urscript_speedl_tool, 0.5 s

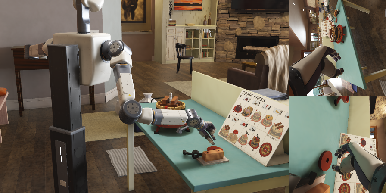R 370 652 1550, 62 77 -13, 22 0 98, 32, tips 15 23 125, 24 70 125, 6 70 125, -10 40 66, -22 40 59. L -316 434 2187, 47 78 42, -68 2 73, 32, tips 15 -23 125, 23 -70 125, 7 -71 126, -10 -40 66, -22 -39 60. Base. Camera 714, 0 25 97, 100 0 0

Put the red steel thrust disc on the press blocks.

speedl(in_tool([0.004, -0.001, 0.010, 0.00, 0.00, 0.00]), a=5) # right
rq_move(163) # right
set_thumb([0.000, -0.009, 0.001]) # right
set_index([-0.003, 0.013, 0.003]) # right
set_middle([-0.001, -0.009, -0.004]) # right
set_ring([0.000, 0.000, 0.000]) # right
set_little([0.000, 0.000, 0.000]) # right
speedl(in_tool([0.000, 0.000, 0.000, 0.00, 0.00, 0.00]), a=5) # left
rq_move(170) # left
set_thumb([0.000, 0.000, 0.000]) # left
set_index([0.000, 0.000, 0.000]) # left
set_middle([0.000, 0.000, 0.000]) # left
set_ring([0.000, 0.000, 0.000]) # left
set_little([0.000, 0.000, 0.000]) # left
set_base([0.000, 0.000, 0.000])
